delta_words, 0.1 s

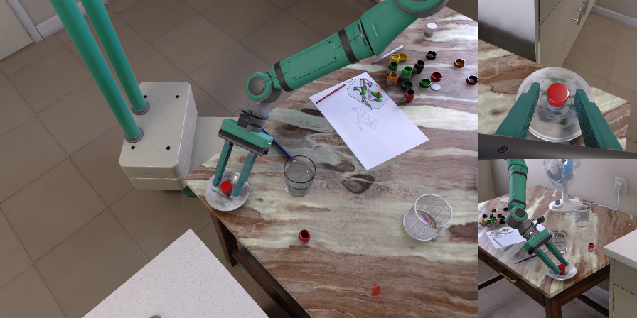R -98 907 467, -39 67 -64, -86 0 52, 52. Camera 944, -6 85 52, 100 7 0

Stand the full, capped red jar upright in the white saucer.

R right 7 up 27 away 13 tipaway 1 open 6
